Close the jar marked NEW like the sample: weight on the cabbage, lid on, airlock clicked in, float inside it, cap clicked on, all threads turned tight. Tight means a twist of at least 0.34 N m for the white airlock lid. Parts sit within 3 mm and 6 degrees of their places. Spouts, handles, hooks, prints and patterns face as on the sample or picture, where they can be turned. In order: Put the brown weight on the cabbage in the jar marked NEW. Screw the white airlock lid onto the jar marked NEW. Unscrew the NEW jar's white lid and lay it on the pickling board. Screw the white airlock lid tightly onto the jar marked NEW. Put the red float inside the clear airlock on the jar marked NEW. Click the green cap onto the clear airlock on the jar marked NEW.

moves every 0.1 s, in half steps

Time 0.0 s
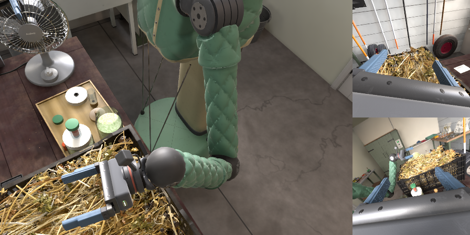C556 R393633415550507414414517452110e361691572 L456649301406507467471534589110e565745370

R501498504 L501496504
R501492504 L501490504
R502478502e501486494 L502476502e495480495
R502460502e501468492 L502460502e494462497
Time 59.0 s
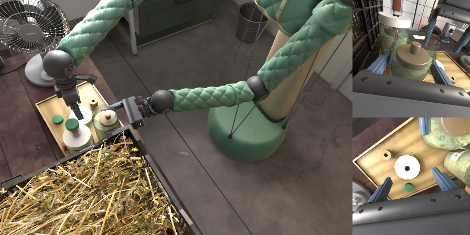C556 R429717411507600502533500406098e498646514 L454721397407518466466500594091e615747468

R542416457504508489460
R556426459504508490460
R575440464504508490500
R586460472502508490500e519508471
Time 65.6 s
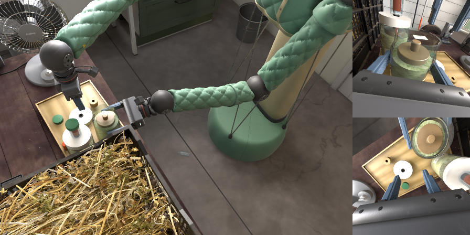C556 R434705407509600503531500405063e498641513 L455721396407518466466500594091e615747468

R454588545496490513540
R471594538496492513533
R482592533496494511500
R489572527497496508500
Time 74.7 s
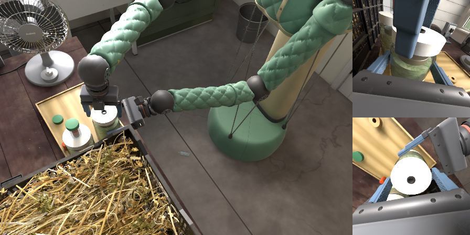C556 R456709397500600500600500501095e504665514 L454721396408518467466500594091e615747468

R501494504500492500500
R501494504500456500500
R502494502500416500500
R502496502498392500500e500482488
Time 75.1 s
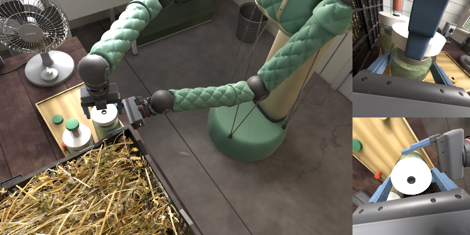C556 R456708397500600500595500531095e503663515 L455721396408518467466500594091e615747468

R502496502498388500500
R503498505500386500500
R501494504500388502500
R502496502500386502500 L502496502500500500500
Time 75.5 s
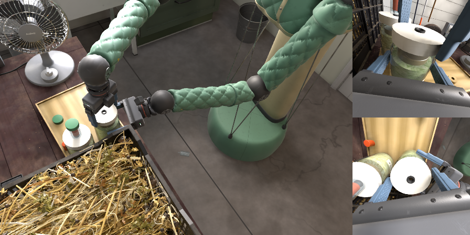C556 R456708397500600500543500590095e501660516 L454721396408518466466500594091e615746468

R502496502500390500500
R502496502500388500500e505486483
R502494502500388500500
R504496503500386500500
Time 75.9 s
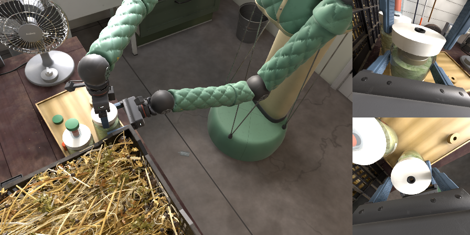C556 R456708397500600500466500594095e499656517 L455721396408518466466500594091e615746468

R502496502500386500500
R501498504500390500500
R502496502500386500500
R502496502500386500500
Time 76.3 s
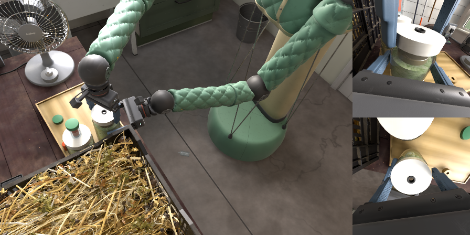C556 R456708397500600500408500540095e498653517 L455721396408518466466500594091e615746468

R502496502500388500500e509494481
R501496504500390500500
R502496502500390500500
R502496502500388500500
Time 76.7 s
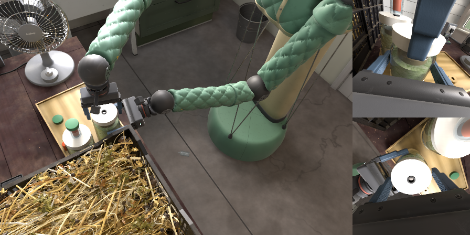C556 R456708397500600500407500463095e497650517 L455721396408518466466500594091e615747468

R502496502500386500500
R502494502500388500500
R502496502500388500500
R504496503500388500500
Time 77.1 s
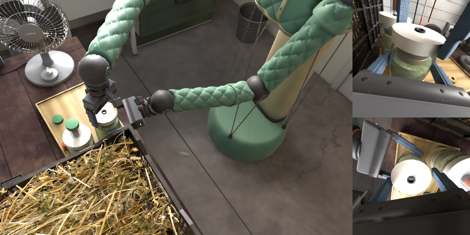C556 R456708397500600500463500407095e496647518 L455721396408518466466500594091e615747468

R501496504500388500500e511504484
R502496502500388500500
R502498502500388500500
R502496502500386500500
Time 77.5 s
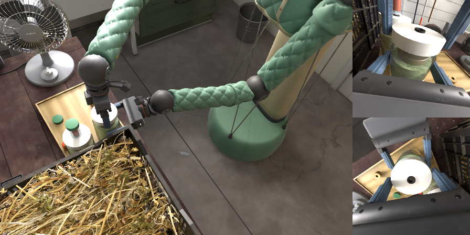C556 R456708397500600500542500409095e496646518 L455721396408518466466500594091e615747468

R502496502500398500500
R504496503500434500500
R504496503500474500500
hold
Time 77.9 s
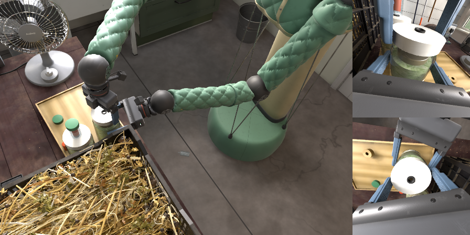C556 R456708397500600500580500440095e496645518 L455721396408518466466500594091e615747468

R502496502500500500479
hold
hold
hold
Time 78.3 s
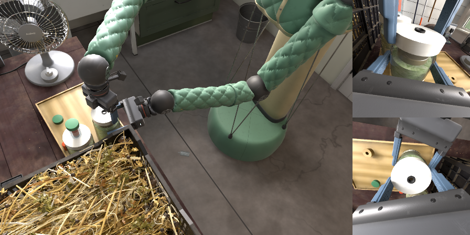C556 R456708397500600500580500440086e496645518 L455721396408518466466500594091e615747468

hold
hold
R502498502500520500500
R502500502500542500500
R502500502500570500500
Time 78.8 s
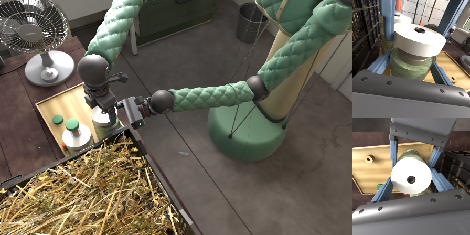C556 R456708397500600500567500425086e496645518 L455721396408518466466500594091e615747468

R502500502500590500500
R504500503500602500500
R504500503500604500500
R504500503500604500500e517522483
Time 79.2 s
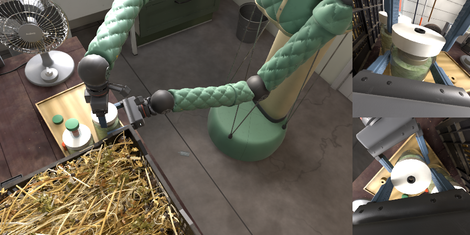C556 R456708397500600500501500400086e496646518 L455721396408518466466500594091e615747468

R502500502500604500500
R502500502498604500500
R502500502498604500500
R502500502500604500500
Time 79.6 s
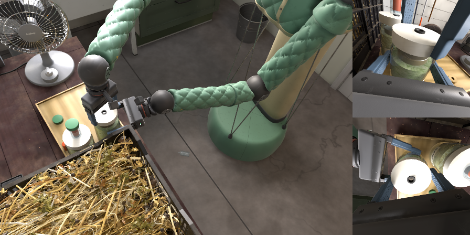C556 R456709397500600500434500425086e497649517 L455721396408518466466500594091e615747468

R502500502498602500500
R502500502498606500500
R502500502500602500500
R502500502498594500500
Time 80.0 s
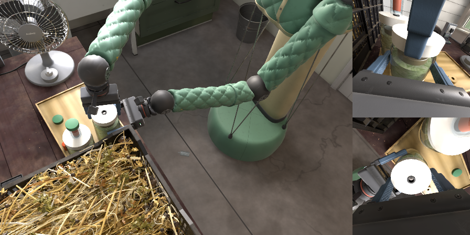C556 R456709397500600500401500488086e497650517 L454721396408518466466500594091e615747468

R502500502498580500500e515520482
R502500502500564500500
R502500502500546500500
R502500502500530500500
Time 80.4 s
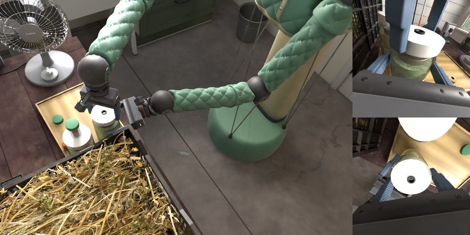C556 R456709397500600500404500528086e498653517 L454721396407518467467500594091e615747467

R502500502500520500500
hold
hold
hold
R502496502498500502500
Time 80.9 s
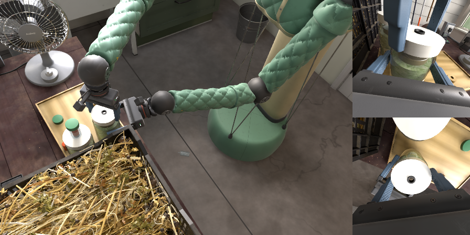C556 R456709397500600500405500532086e498653517 L454721397407518469468500595091e616747465

R502494502498496502512 L502496500500494500519
R501494504
hold
R501494504500500500500
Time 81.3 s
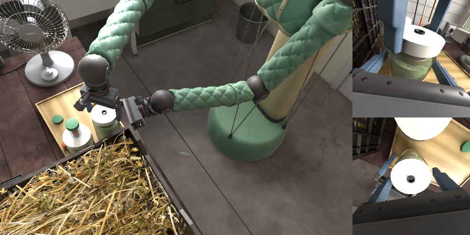C556 R456709397500600500405500530098e498653518 L455721396408518466466500594110e615747468

hold
hold
hold
R502476502 L521494510e509504493
